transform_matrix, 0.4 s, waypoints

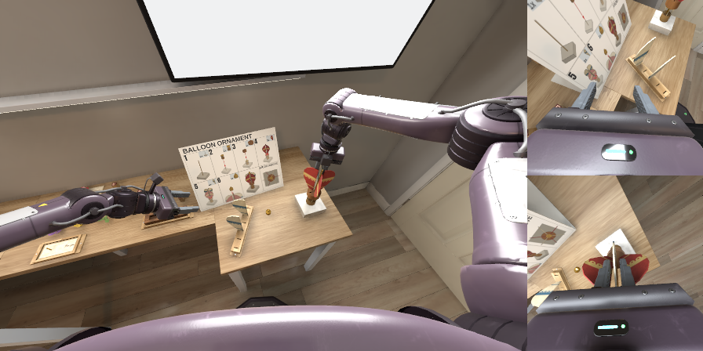R 586 -252 208, 0 0 -100, -28 -96 0, 17. L 490 248 177, 41 -59 -69, -82 -57 0, 68. Base. Camera 134 -3 733, 64 -3 -76, -5 -100 0
right matrix: 0.960 -0.279 -0.003 0.586 -0.279 -0.960 0.002 -0.252 -0.003 -0.001 -1.000 0.208; gripper: 0.017
left matrix: 0.397 -0.819 0.414 0.490 -0.564 -0.573 -0.595 0.248 0.724 0.003 -0.689 0.177; gripper: 0.068
base: 0.000 0.000 0.000

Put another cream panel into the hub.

right matrix: 0.965 -0.262 0.005 0.589 -0.262 -0.965 0.001 -0.249 0.004 -0.002 -1.000 0.253
left matrix: 0.397 -0.819 0.413 0.490 -0.563 -0.573 -0.595 0.247 0.725 0.004 -0.689 0.177
